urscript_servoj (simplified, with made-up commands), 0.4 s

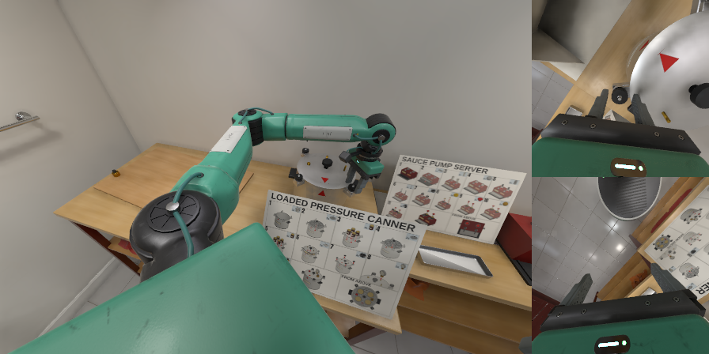R joints 106 44 -82 129 -69 97 -93, 397 -149 1146, 0 0 -100, 0 100 0, 110. L joints 86 51 -82 99 -92 95 -152, 602 283 1020, -1 -1 -100, 35 94 -1, 44. Torso joints 655. Base. Head 57 41. Camera 101 71 1453, 40 63 -66, 84 -54 0
right: servoj([1.8583, 0.7695, -1.4333, 2.2582, -1.1959, 1.6951, -1.6154])
right: rq_move(0)
left: servoj([1.4954, 0.8822, -1.4267, 1.7318, -1.5987, 1.6587, -2.6498])
left: rq_move(152)
set_torso([0.655])
set_base([0.000, 0.000, 0.0000])
set_head([0.9990, 0.7195])

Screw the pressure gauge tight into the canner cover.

right: servoj([1.8569, 0.7689, -1.4347, 2.2602, -1.1983, 1.6933, -1.6135])
left: servoj([1.5671, 0.9594, -1.4002, 1.8060, -1.5331, 1.7314, -2.4524])
left: rq_move(87)
set_torso([0.656])
set_head([0.9974, 0.7196])
